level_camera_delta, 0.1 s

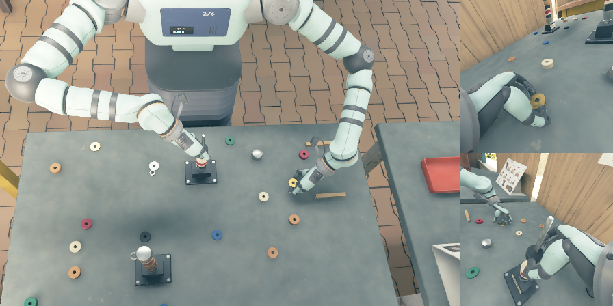R 19 970 471, 38 88 27, 58 0 -81, 17, tips 14 19 91, 14 58 92, 5 38 53. L 312 1144 447, -43 88 20, 42 0 91, 19, tips 15 -17 91, 14 -59 91, 5 -37 63. Base. Camera 1142, 9 90 43, 100 -10 0

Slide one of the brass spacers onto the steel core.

R501531500500500500485t500506497i501492497m500500500 L500503500500500500497t499499500i500502500m500500500 B500500500
